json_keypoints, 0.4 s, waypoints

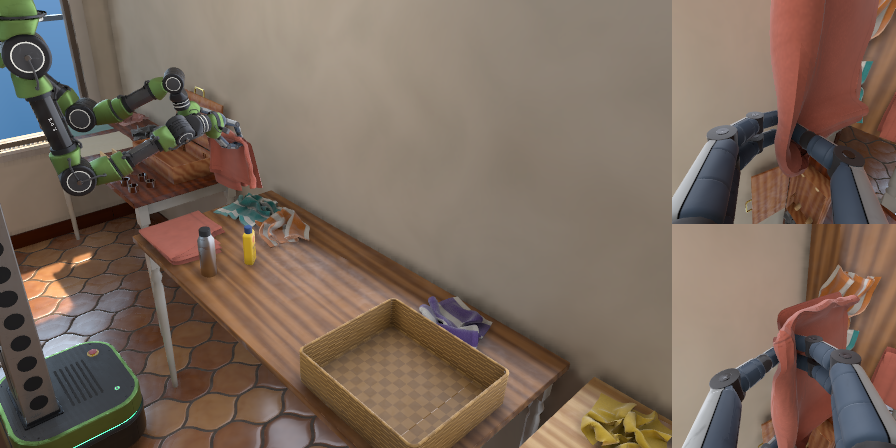R 710 -286 1220, 78 0 -62, -62 -11 -78, 3, tips 0 -7 144, 12 13 147, -12 14 145. L 709 -103 1219, 78 0 -63, -63 0 -78, 5, tips 0 11 143, 12 -11 146, -12 -11 146. Base. Camera -259 -1939 1920, 57 66 -48, 76 -65 1
{"right": {"points": [616.0, -285.3, 1295.0, 717.0, -284.6, 1229.2, 702.8, -287.1, 1211.4], "thumb": [0.0, -6.9, 144.0], "index": [11.5, 12.5, 146.9], "middle": [-11.5, 13.7, 145.3]}, "left": {"points": [615.0, -103.1, 1293.7, 700.8, -103.4, 1209.0, 716.2, -103.5, 1228.1], "thumb": [0.0, 10.7, 143.2], "index": [11.5, -11.1, 146.0], "middle": [-11.5, -10.8, 145.8]}, "base": [0.0, 0.0, 0.000]}

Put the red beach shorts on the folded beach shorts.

{"right": {"points": [608.3, -284.6, 1298.3, 709.1, -283.9, 1232.3, 696.5, -286.0, 1216.3], "thumb": [0.0, 14.1, 131.6], "index": [11.5, -8.6, 137.4], "middle": [-11.5, -1.3, 139.3]}, "left": {"points": [608.5, -101.2, 1294.9, 696.3, -101.0, 1212.5, 709.0, -101.1, 1228.6], "thumb": [0.0, -8.6, 133.1], "index": [11.5, 5.9, 137.9], "middle": [-11.5, 6.6, 137.9]}, "base": [-14.9, 66.3, 0.006]}
